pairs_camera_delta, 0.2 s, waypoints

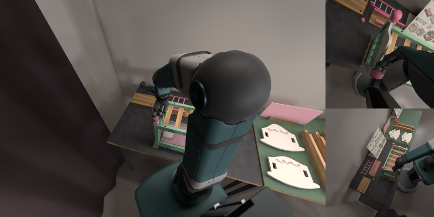R -33 46 689, -36 88 31, 48 -10 87, 22, tips 18 28 124, 21 65 125, 4 65 125. Base. Camera 895, 0 -64 -77

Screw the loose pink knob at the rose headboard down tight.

position x=+2 y=+2 z=-1 rotation rx=+0.1 ry=+35.4 rz=+42.5 grip=-15 thumb thumb_x=-1 thumb_y=+14 thumb_z=-4 index index_x=-1 index_y=-10 index_z=-3 middle middle_x=+0 middle_y=-3 middle_z=-1 | base forward=+0 left=+0 turn_left=+0.0
